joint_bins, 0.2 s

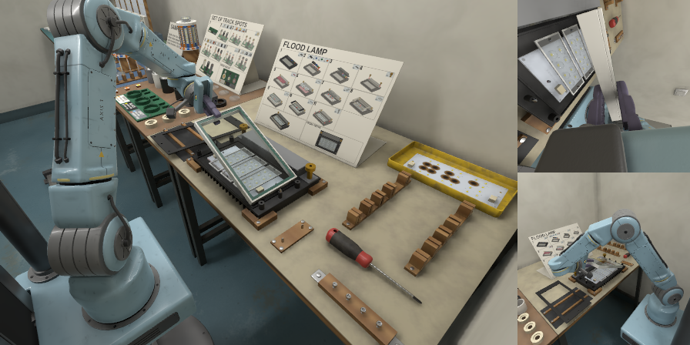R joints -51 30 -15 101 -82 120 10, 440 150 145, -1 -91 -41, -3 -40 91, 17. Torso joints 337. Base. Camera 99 -479 499, 48 63 -61, 78 -63 -3

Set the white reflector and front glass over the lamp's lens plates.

125 140 127 129 123 132 130 0 128 128 128 128
